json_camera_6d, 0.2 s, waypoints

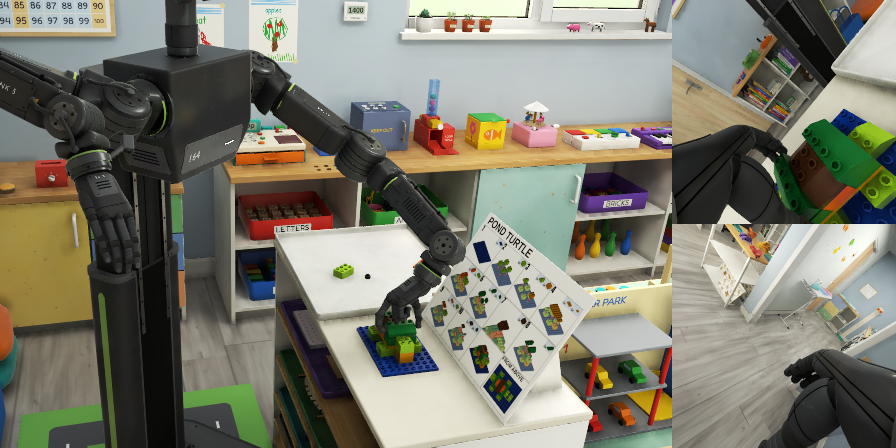R -325 39 1098, -6 91 40, 63 34 -70, 81, tips 13 -10 103, 18 89 104, 3 90 105, -11 90 102, -24 88 86. L 140 223 1614, -1 96 28, 97 -6 25, 73, tips 13 4 104, 20 -82 105, 5 -82 105, -8 -34 53, -18 -33 48. Base. Camera 910, 5 -92 -40
{"right": {"position": [-0.325, 0.039, 1.098], "rotation": [0.774, -0.215, 0.595, 0.630, 0.344, -0.696], "gripper": 0.081, "thumb": [0.013, -0.010, 0.103], "index": [0.018, 0.089, 0.104], "middle": [0.003, 0.090, 0.105], "ring": [-0.011, 0.090, 0.102], "little": [-0.024, 0.088, 0.086]}, "left": {"position": [0.140, 0.223, 1.614], "rotation": [-0.254, -0.271, 0.928, 0.967, -0.057, 0.248], "gripper": 0.073, "thumb": [0.013, 0.004, 0.104], "index": [0.020, -0.082, 0.105], "middle": [0.005, -0.082, 0.105], "ring": [-0.008, -0.034, 0.053], "little": [-0.018, -0.033, 0.048]}, "base": [0.000, 0.000, 0.000]}

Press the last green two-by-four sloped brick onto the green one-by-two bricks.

{"right": {"position": [-0.324, 0.038, 1.098], "rotation": [0.774, -0.214, 0.595, 0.630, 0.343, -0.696], "gripper": 0.081, "thumb": [0.013, -0.010, 0.103], "index": [0.018, 0.089, 0.104], "middle": [0.003, 0.090, 0.105], "ring": [-0.011, 0.090, 0.102], "little": [-0.024, 0.088, 0.086]}, "left": {"position": [0.141, 0.205, 1.606], "rotation": [-0.254, -0.270, 0.929, 0.967, -0.057, 0.248], "gripper": 0.073, "thumb": [0.013, 0.004, 0.104], "index": [0.020, -0.082, 0.105], "middle": [0.005, -0.082, 0.105], "ring": [-0.008, -0.034, 0.054], "little": [-0.018, -0.033, 0.049]}, "base": [0.000, 0.000, -0.001]}
